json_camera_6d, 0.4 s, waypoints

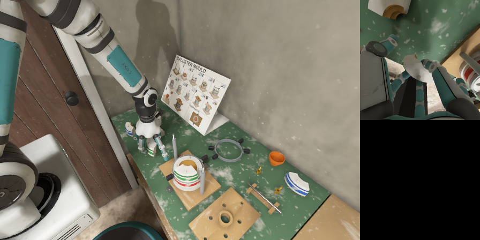R -130 112 749, -4 79 62, 17 61 -77, 125, tips 0 -80 146, 14 -5 151, 60 83 140, -17 23 146, -28 -8 146. Base. Camera 645, -6 -75 -66
{"arm": {"position": [-0.130, 0.112, 0.749], "rotation": [0.984, -0.080, 0.159, 0.174, 0.614, -0.770], "gripper": 0.125, "thumb": [0.000, -0.080, 0.146], "index": [0.014, -0.005, 0.151], "middle": [0.060, 0.083, 0.140], "ring": [-0.017, 0.023, 0.146], "little": [-0.028, -0.008, 0.146]}, "base": [0.000, 0.000, 0.000]}

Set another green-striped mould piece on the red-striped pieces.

{"arm": {"position": [-0.098, 0.057, 0.658], "rotation": [0.999, 0.046, -0.017, -0.043, 0.637, -0.769], "gripper": 0.122, "thumb": [0.000, -0.080, 0.147], "index": [0.006, -0.003, 0.147], "middle": [0.060, 0.083, 0.140], "ring": [-0.014, 0.019, 0.145], "little": [-0.024, -0.007, 0.144]}, "base": [0.000, 0.000, 0.000]}
